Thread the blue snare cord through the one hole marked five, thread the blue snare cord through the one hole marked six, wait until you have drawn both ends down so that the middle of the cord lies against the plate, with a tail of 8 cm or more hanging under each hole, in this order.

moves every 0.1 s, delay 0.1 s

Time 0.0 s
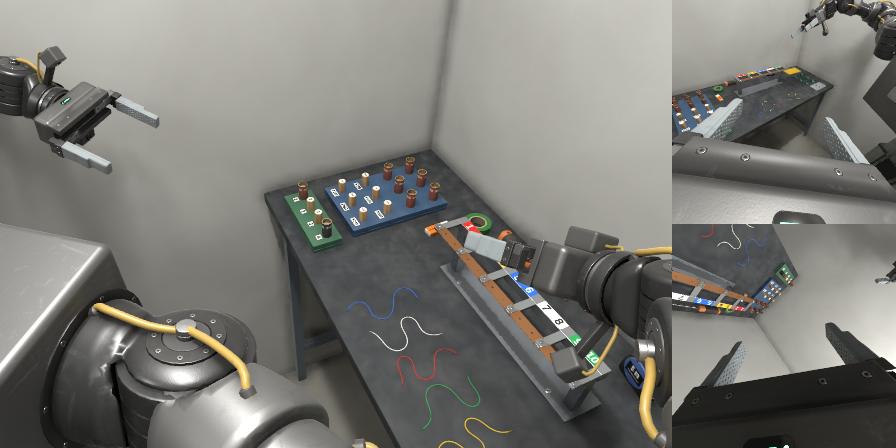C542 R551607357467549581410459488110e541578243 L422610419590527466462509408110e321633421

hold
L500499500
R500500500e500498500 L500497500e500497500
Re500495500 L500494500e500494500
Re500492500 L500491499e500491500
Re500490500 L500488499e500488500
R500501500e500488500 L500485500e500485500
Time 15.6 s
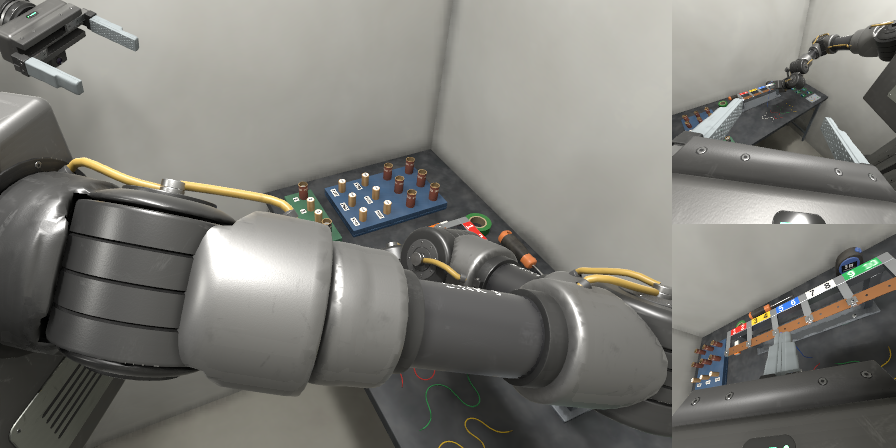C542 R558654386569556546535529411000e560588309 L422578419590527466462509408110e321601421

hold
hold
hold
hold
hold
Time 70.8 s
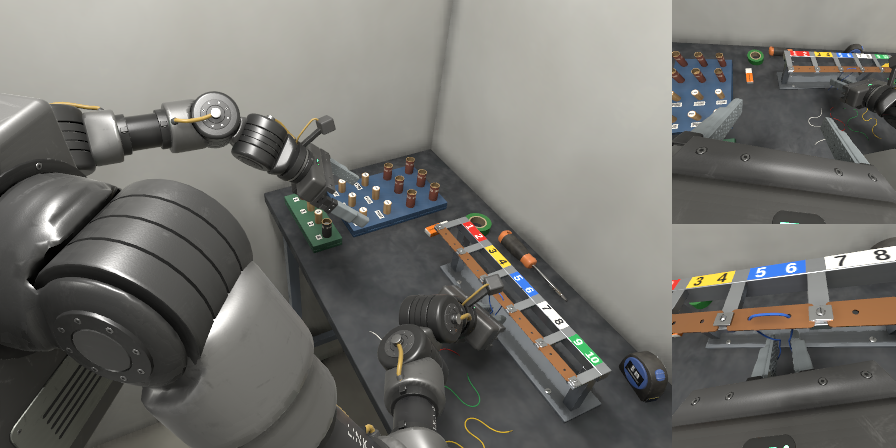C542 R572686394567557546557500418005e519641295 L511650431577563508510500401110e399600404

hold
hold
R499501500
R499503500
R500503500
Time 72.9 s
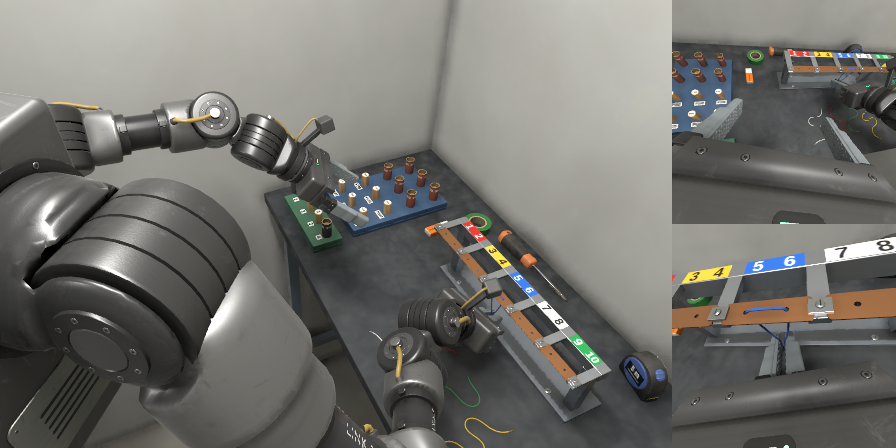C542 R572688394567557547557500418021e519641295 L511650431577563508510500401110e399600404

R500499500500500500532
hold
hold
R499500500 L500500500
hold
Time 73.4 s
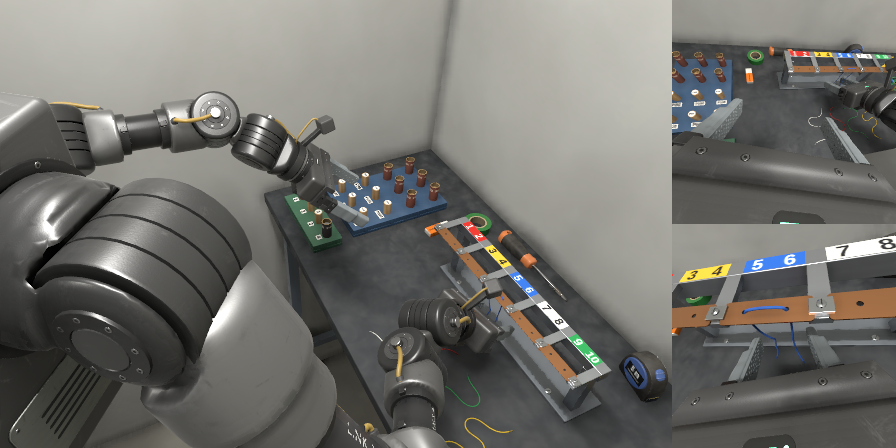C542 R572688394567557547557500418060e519641295 L511650431577563508510500401110e399600404

hold
hold
hold
hold
hold
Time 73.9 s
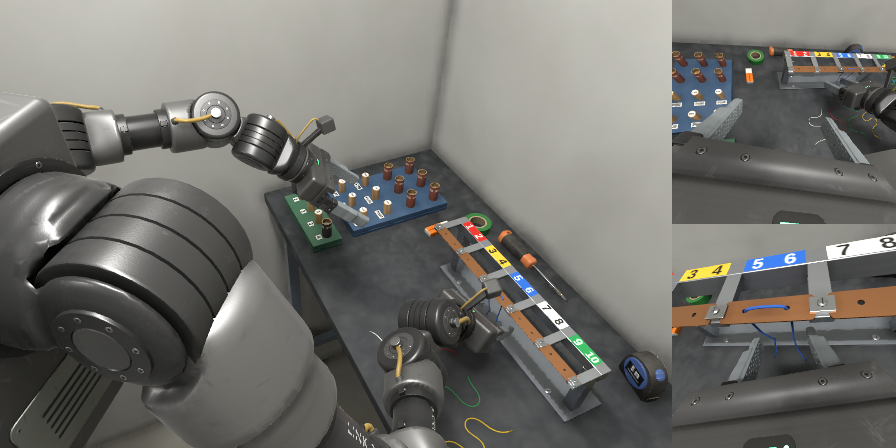C542 R572688394567557547557500418060e519641295 L511650431577563508510500401110e399600404

R497499498
R494498495
R488495491
R483493488500500500540
R480490486500499500540
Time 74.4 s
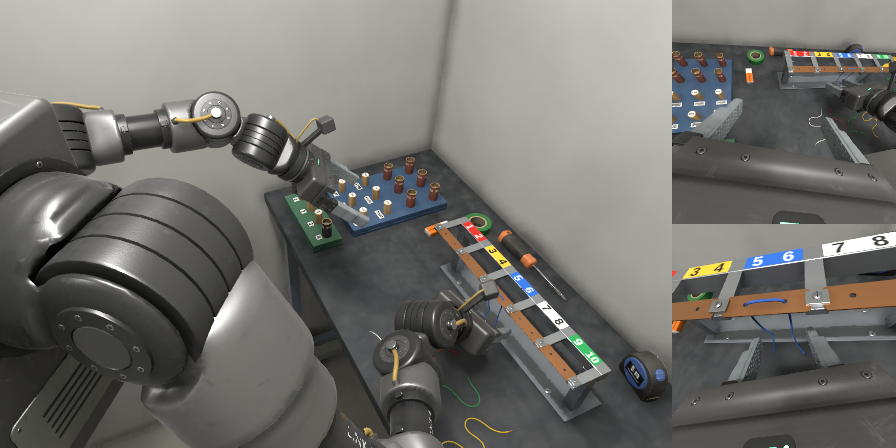C542 R569687392567557547557500418060e518641292 L511650432577563508510500401110e399600404

R480489485499496500540
R481487484499493501534
R481485483499490501500
R482485483499488501500e516479467
R483485485499488501500e518477470
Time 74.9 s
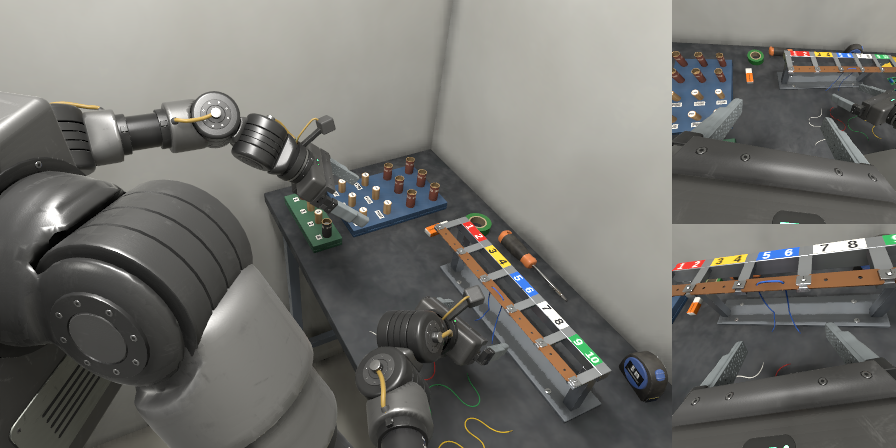C542 R558680383561559553566500424110e521635278 L511650432577563508510500401110e399600404

R486489489499491501500e514481478
R491493493500495501500
R495497497500497501500
R498499499
hold
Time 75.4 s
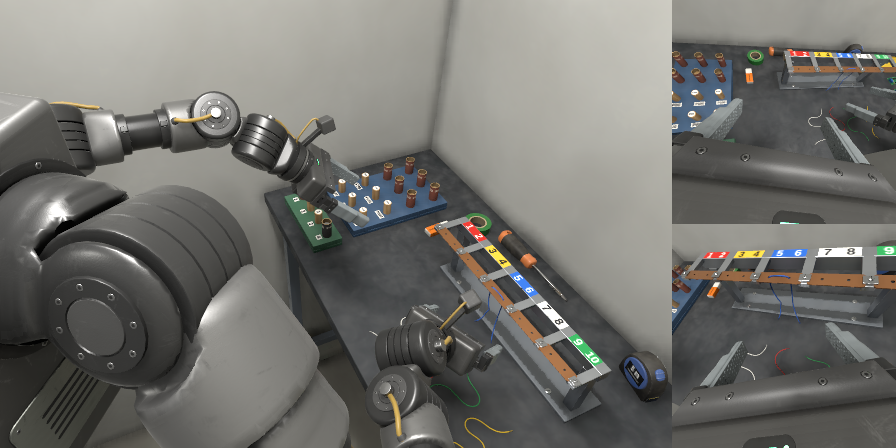C542 R553676379554560559574500433110e525629271 L511650432577563508510500401110e399600404

hold
hold
hold
hold
hold
